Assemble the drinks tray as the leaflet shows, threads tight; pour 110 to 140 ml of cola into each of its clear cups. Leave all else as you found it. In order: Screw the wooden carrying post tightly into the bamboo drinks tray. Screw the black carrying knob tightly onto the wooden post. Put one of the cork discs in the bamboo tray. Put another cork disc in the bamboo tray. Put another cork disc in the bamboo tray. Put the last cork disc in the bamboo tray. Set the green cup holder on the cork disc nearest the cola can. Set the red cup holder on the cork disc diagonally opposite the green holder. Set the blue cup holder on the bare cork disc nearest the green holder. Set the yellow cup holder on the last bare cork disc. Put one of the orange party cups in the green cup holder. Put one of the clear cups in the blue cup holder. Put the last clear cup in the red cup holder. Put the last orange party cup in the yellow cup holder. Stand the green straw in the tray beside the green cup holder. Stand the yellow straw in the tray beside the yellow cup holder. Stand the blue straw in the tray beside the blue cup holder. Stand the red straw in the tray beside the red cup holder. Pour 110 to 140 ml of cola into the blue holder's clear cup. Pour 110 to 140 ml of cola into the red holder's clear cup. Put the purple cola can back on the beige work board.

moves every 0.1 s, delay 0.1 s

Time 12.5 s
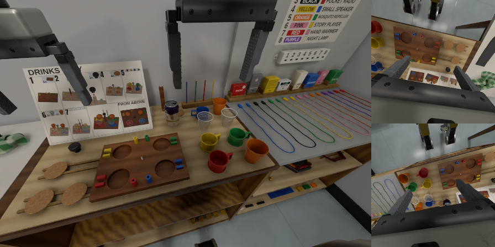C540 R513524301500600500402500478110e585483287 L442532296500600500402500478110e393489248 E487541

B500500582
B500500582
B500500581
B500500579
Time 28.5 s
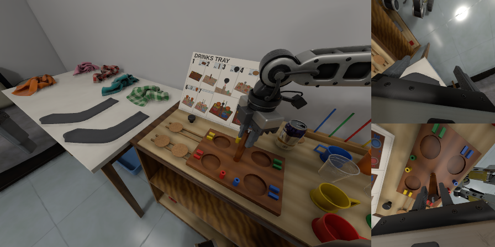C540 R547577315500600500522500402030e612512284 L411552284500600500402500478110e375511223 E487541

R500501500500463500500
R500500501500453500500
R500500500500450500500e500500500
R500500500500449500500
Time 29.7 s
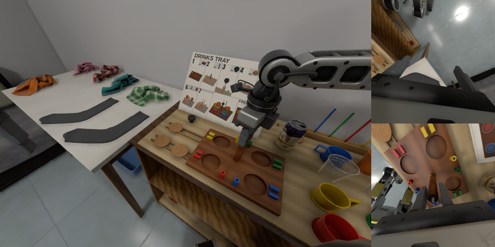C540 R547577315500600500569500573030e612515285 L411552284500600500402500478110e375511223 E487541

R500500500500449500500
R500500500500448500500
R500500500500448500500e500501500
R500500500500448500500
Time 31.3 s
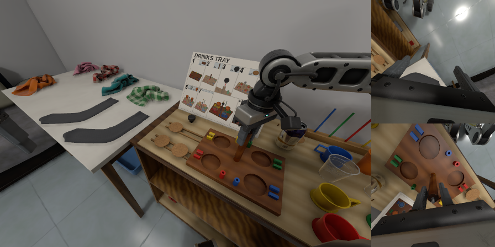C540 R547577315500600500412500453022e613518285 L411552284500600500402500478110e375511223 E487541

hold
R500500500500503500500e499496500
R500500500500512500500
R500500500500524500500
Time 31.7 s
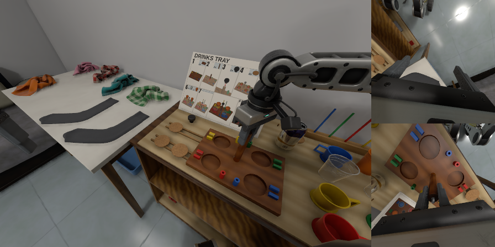C540 R547578315500600500410500456021e613518285 L411552284500600500402500478110e375511223 E487541

R500500500500537500500
R500500500500546500500
R500500500500551500500e500496499
R500500500500552500500
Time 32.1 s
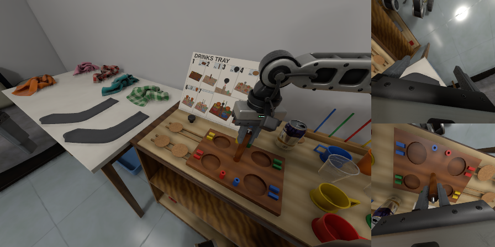C540 R547578315500600500401500514021e613518285 L411552284500600500402500478110e375511223 E487541

R500500500500552500500
R500500500500552500500
R500500500500552500500e499497500
R500500500500552500500
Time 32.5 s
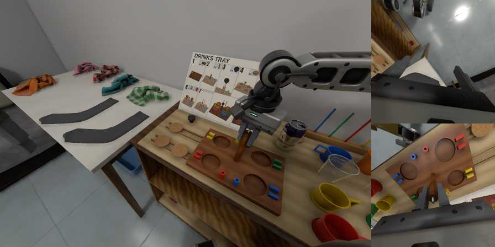C540 R547578315500600500440500580021e613517285 L411552284500600500402500478110e375511223 E487541

R500500500500551500500
R500500500500551500500e499497500
R500500500500552500500
R500500500500552500500
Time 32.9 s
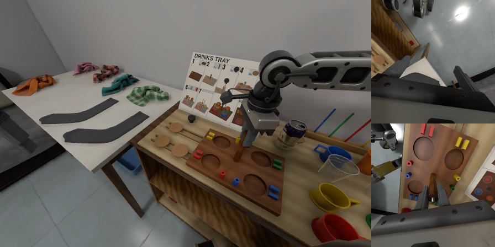C540 R547578315500600500514500599021e613516285 L411552284500600500402500478110e375511223 E487541

R500500500500552500500
R500500500500552500500e500496499
R500500500500552500500
R500500500500552500500
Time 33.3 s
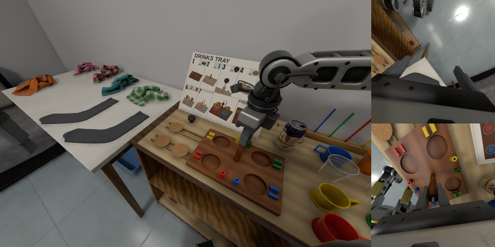C540 R547578315500600500580500560021e612515285 L411552284500600500402500478110e375511223 E487541

R500500500500552500500e499497500
R500500500500552500500
R500500500500552500500
R500500500500552500500e499497500
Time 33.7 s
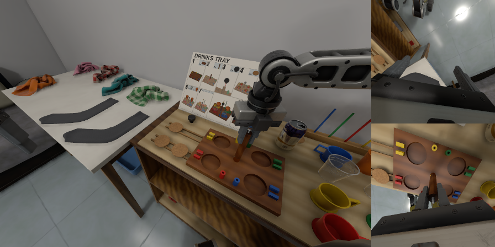C540 R547578315500600500599500486021e612514285 L411552284500600500402500478110e375511223 E487541

R500500500500552500500
R500500500500551500500
R500501500500551500500e499497500
R500501500500546500500
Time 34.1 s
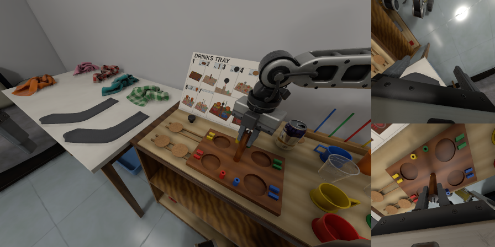C540 R547578315500600500560500420021e612513285 L411552284500600500402500478110e375511223 E487541

R500500500500535500500
R500500500500522500500
R500500500500510500500
hold
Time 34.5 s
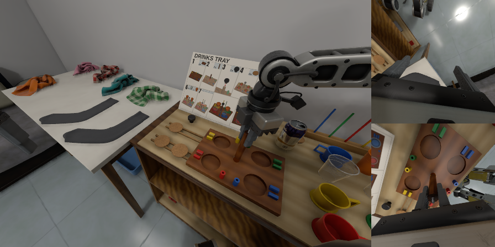C540 R547578315500600500519500402021e612512285 L411552284500600500402500478110e375511223 E487541

hold
R500500500500500500510
R500500500500500500509
hold
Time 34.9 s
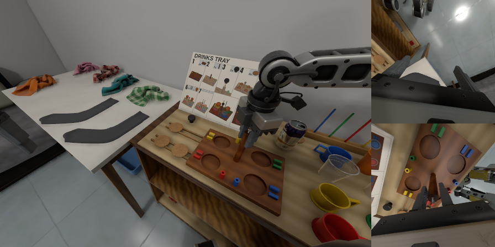C540 R547578315500600500518500402031e612512285 L411552284500600500402500478110e375511223 E487541

hold
R500500500500497500500
R500500500500488500500
R500500500500477500500
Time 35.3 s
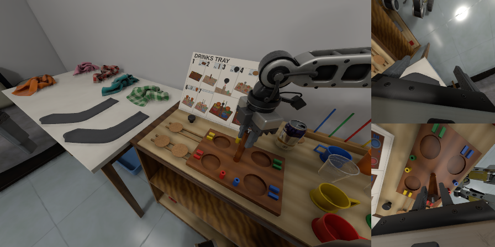C540 R547578315500600500522500402030e612512285 L411552284500600500402500478110e375511223 E487541

R500501500500463500500e500499500
R500501500500453500500
R500500500500449500500
R500500500500448500500
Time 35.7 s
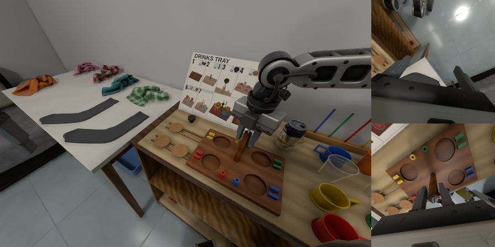C540 R547578315500600500573500431030e612513285 L411552284500600500402500478110e375511223 E487541

R500500500500448500500e500501500
R500500500500449500500
R500499500500449500500
R500500500500448500500
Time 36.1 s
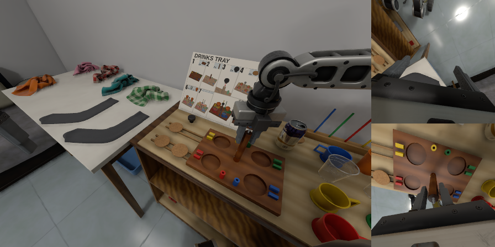C540 R547578315500600500600500502030e612514285 L411552284500600500402500478110e375511223 E487541

R500500500500448500500e500500500
R500500500500448500500
R500500500500448500500
R500500500500448500500
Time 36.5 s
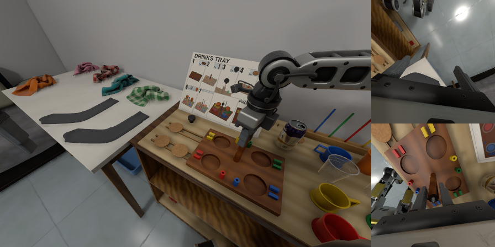C540 R547578315500600500569500573030e612515285 L411552284500600500402500478110e375511223 E487541

R500500500500448500500e501500499
R500500500500448500500
R500500500500448500500
R500500500500449500500
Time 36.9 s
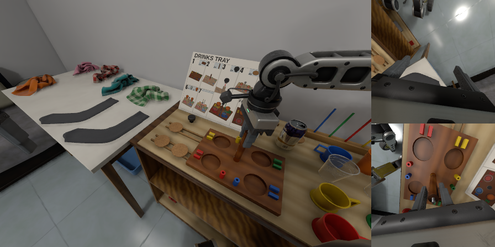C540 R547578315500600500497500600030e612515285 L411552284500600500402500478110e375511223 E487541

R500500500500449500500e500500500
R500500500500448500500
R500500500500448500500
R500501500500448500500
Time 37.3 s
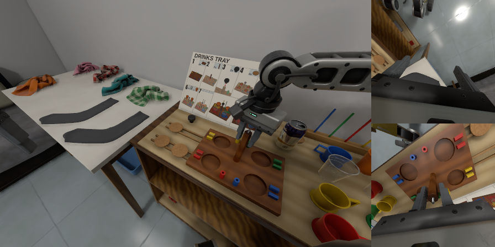C540 R547578315500600501427499569030e613516285 L411552284500600500402500478110e375511223 E487541

R500500500500448500500e499498500
R500500500500449500500
R500499500500449500500
R500500500500454499500
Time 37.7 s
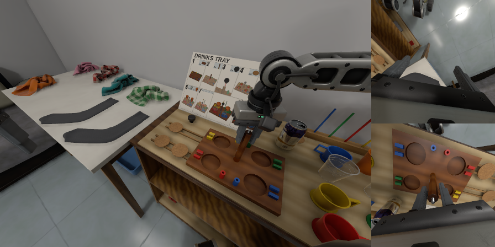C540 R547578315499600500400499497030e613517285 L411552284500600500402500478110e375511223 E487541

R500500500500465499500
R500500500500478500470
R500500500500490500500
hold
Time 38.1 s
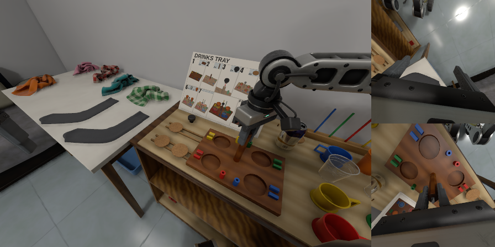C540 R547578315500600500412500453021e613518285 L411552284500600500402500478110e375511223 E487541

hold
R500501500500504500500
R500501500500512500500
R500501500500523500500e501497499
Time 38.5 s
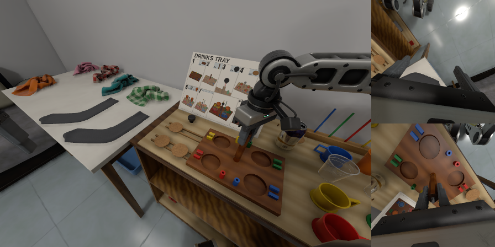C540 R547578315500600500410500457021e613518285 L411552284500600500402500478110e375511223 E487541

R500501500500537500500
R500501500500547500500
R500501500500551500500e501498499
R500501500500552500500
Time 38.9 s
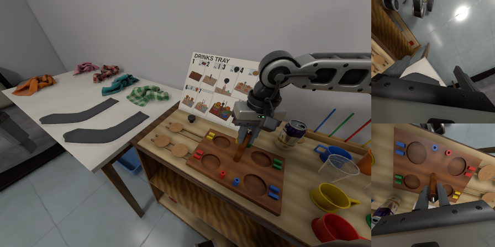C540 R547578315500600500401500514021e613518285 L411552284500600500402500478110e375511223 E487541

R500501500500552500500
R500501500500552500500e501497499
R500501500500552500500
R500501500500552500500
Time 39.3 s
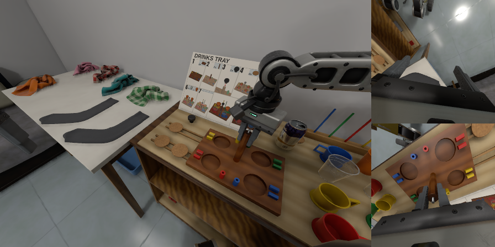C540 R547578315500600500440500580021e613516285 L411552284500600500402500478110e375511223 E487541

R500501500500552500500
R500501500500552500500e500497499
R500501500500552500500
R500501500500552500500
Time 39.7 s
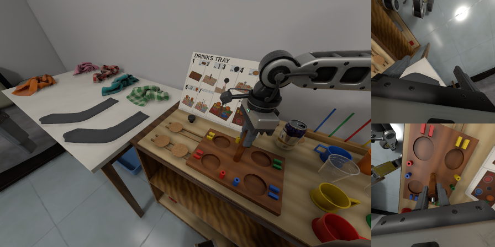C540 R547578315500600500514500599021e612515285 L411552284500600500402500478110e375511223 E487541

R500501500500552500500e500498500
R500501500500552500500
R500501500500552500500
R500501500500552500500e499497500
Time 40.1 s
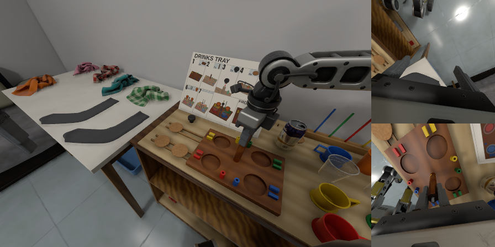C540 R547578315500600500580500560021e612515285 L411552284500600500402500478110e375511223 E487541

R500501500500552500500
R500501500500552500500
R500501500500552500500e500497499
R500501500500551500500
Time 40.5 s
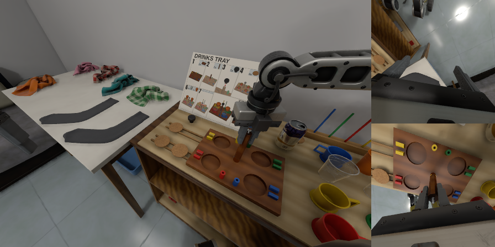C540 R547578315500600500599500485021e612514285 L411552284500600500402500478110e375511223 E487541

R500501500500551500500
R500501500500552500500
R500501500500552500500e499497500
R500501500500546500500
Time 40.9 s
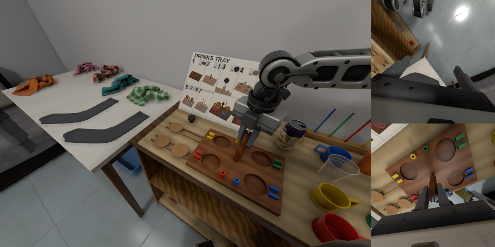C540 R547578315500600500560500420021e612514285 L411552284500600500402500478110e375511223 E487541

R500501500500534500500
R500501500500522500500
R500501500500511500500
hold
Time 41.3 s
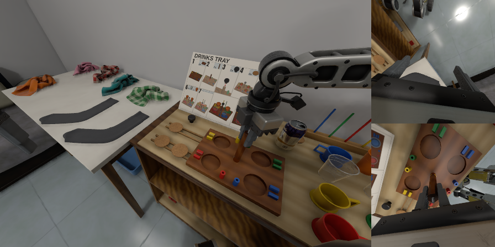C540 R547578315500600500518500402021e612513285 L411552284500600500402500478110e375511223 E487541

hold
R500501500500499500510
R500501500500499500509
hold
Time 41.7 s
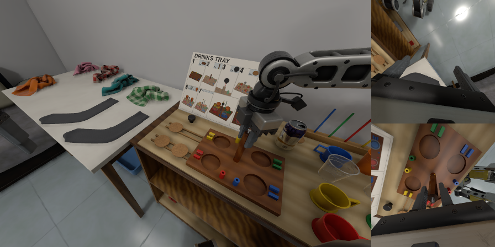C540 R547578315500600500517500402031e612513285 L411552284500600500402500478110e375511223 E487541

hold
hold
R500500500500493500500
R500500500500483500500
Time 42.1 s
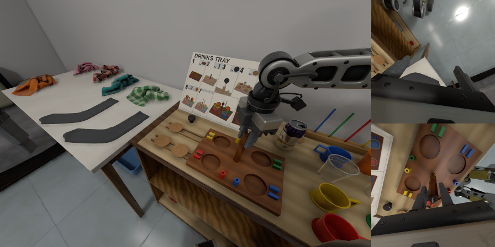C540 R547578315500600500519500402030e612513285 L411552284500600500402500478110e375511223 E487541

R500500500500469500500e499498500
R500500500500457500500
R500500500500451500500
R501500500500449500500
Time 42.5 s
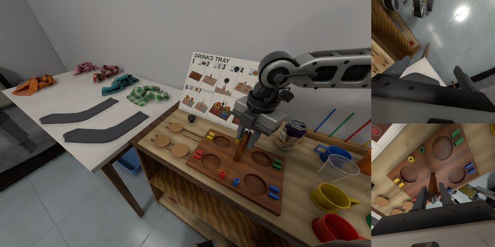C540 R547578315500600500565500424030e612513285 L411552284500600500402500478110e375511223 E487541

R500500501500448500500e501501500
R500500500500448500500
R500500500500448500500
R500500500500448500500e500501500
